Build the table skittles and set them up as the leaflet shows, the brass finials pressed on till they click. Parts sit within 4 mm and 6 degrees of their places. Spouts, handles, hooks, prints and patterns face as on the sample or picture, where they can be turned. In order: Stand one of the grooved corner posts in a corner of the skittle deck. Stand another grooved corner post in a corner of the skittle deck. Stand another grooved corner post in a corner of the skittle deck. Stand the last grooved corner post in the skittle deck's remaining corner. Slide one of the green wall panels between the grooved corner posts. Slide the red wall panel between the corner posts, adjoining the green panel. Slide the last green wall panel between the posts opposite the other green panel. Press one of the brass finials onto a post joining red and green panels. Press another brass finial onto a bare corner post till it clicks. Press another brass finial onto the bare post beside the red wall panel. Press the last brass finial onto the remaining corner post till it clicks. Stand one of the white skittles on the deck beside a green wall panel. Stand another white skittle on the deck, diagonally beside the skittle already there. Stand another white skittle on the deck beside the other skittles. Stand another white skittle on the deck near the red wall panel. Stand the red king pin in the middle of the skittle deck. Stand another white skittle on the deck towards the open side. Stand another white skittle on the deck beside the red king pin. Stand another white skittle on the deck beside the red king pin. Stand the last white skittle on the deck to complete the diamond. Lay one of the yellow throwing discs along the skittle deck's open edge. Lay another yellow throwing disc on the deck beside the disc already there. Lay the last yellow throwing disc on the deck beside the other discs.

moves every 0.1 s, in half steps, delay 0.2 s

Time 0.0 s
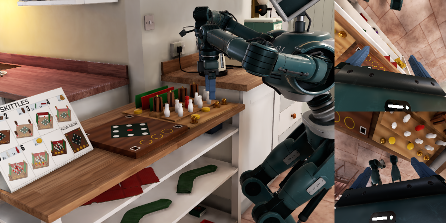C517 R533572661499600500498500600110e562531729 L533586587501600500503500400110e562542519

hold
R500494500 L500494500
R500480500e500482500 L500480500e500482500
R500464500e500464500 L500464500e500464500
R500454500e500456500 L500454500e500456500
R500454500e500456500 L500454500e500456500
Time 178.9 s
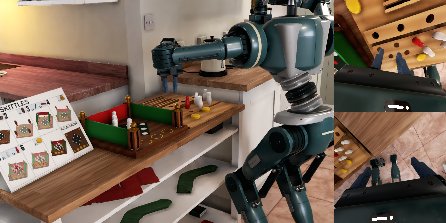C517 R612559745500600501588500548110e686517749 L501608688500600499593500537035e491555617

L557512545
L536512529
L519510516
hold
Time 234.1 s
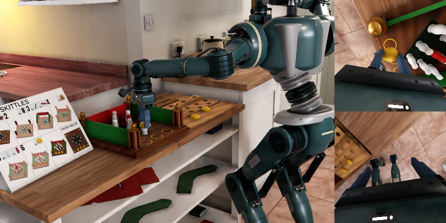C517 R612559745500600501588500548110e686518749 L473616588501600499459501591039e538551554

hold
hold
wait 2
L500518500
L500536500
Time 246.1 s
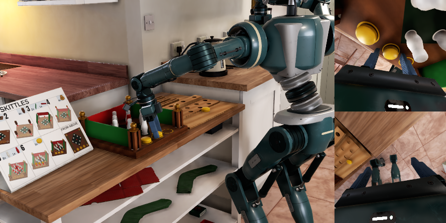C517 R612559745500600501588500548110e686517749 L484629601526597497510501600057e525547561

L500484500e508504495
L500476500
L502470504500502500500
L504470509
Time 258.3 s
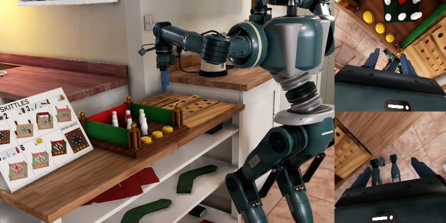C517 R612559745500600501588500548110e686517749 L492584616500600499510501599057e535540556

done
